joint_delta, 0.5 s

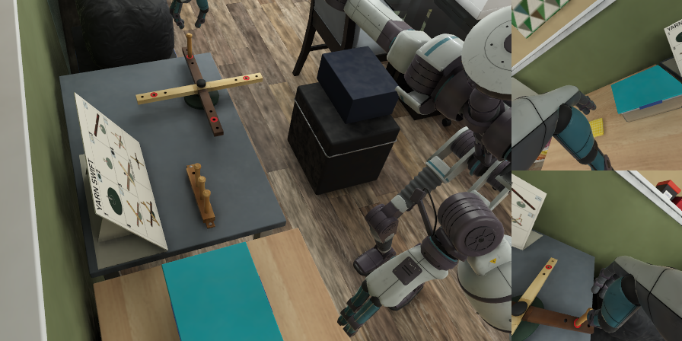R joints 137 104 -86 86 79 -67 12, 529 -894 214, 8 0 -100, 87 -49 7, 35, tips 21 30 153, 34 85 154, 9 86 155. L joints 110 41 -37 105 57 -111 41, 765 234 345, 0 0 -100, -100 0 0, 119, tips 22 14 152, 30 -130 154, 6 -130 154. Torso joints 332. Base. Camera 1218 364 1210, -40 -47 -78, -82 57 8

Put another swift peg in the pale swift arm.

R487466504610440467657500t500500500i500500500m500500500 L502500501500501499500500 T498 B500500500
